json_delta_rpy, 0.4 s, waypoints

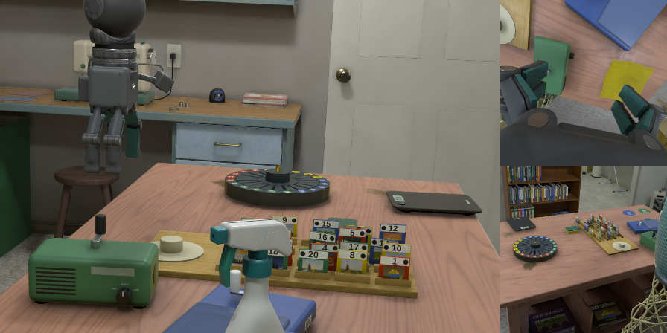R 574 -445 1015, 0 0 -100, 0 -100 0, 112. Base. Camera 855 -1579 1271, -7 97 -21, 100 8 4

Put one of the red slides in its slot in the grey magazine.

{"arm": {"position": {"x": -0.7, "y": 0.0, "z": 0.1}, "rotation": {"roll": -0.1, "pitch": 0.0, "yaw": 0.0}}, "base": {"forward": 24.2, "left": 2.8, "turn_left": 13.5}}
